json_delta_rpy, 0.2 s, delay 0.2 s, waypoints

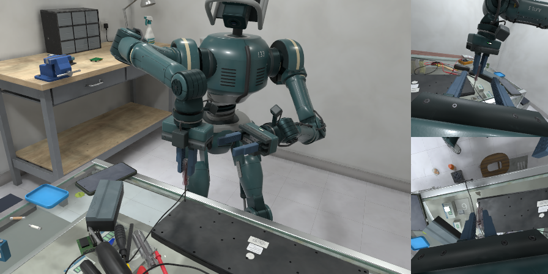R 550 -330 120, 0 0 -100, 69 73 0, 16. L 517 -208 151, 27 -96 0, -96 -27 1, 55. Camera 1189 -513 530, -85 30 -44, 31 95 6

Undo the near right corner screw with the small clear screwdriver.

{"right": {"position": {"x": 1.0, "y": -0.8, "z": -2.4}, "rotation": {"roll": 0.2, "pitch": 0.2, "yaw": 10.0}, "grip": 0.00}, "left": {"position": {"x": 0.4, "y": -0.1, "z": -0.3}, "rotation": {"roll": 0.0, "pitch": -0.3, "yaw": 0.0}}}
